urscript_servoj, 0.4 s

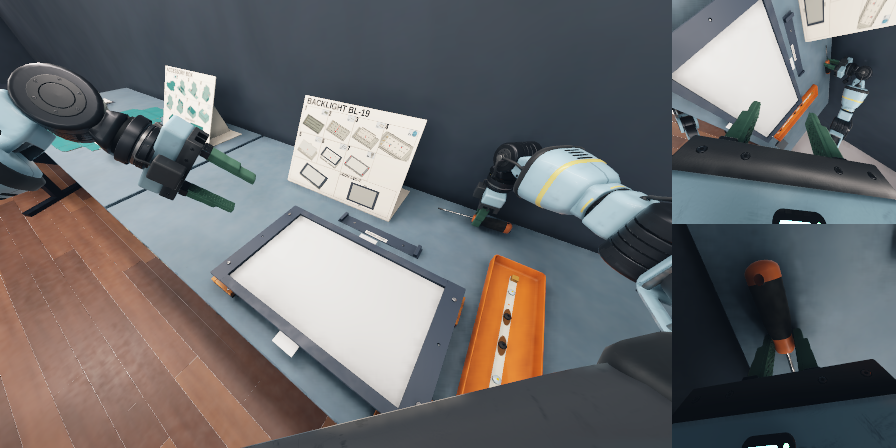R joints 99 49 -77 47 -98 84 -51, 596 -530 19, 1 0 -100, -74 67 -1, 26. L joints 124 45 -89 95 130 -62 45, 523 98 259, -1 -73 -68, 1 -68 73, 64. Torso joints 429. Base. Head -10 45. Camera 182 -15 491, 70 -13 -70, -18 -98 0
servoj([1.7338, 0.8615, -1.3355, 0.8259, -1.7166, 1.4733, -0.8837]) # right
rq_move(194) # right
servoj([2.1694, 0.7886, -1.5561, 1.6653, 2.2652, -1.0814, 0.7867]) # left
rq_move(107) # left
set_torso([0.429])
set_base([0.000, 0.000, 0.0000])
set_head([-0.1781, 0.7802])

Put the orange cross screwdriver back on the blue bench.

servoj([1.7223, 0.8542, -1.3356, 0.8130, -1.7163, 1.4600, -0.8826]) # right
rq_move(255) # right
servoj([2.1689, 0.7876, -1.5561, 1.6640, 2.2655, -1.0816, 0.7862]) # left
set_base([0.000, 0.000, -0.0001])
